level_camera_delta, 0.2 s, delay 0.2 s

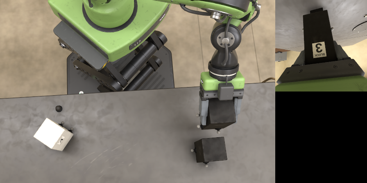R 199 834 126, 3 67 -74, 100 1 5, 68. Camera 1037, -1 97 23, 100 1 0

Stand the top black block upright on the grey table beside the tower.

R499590502500500500490
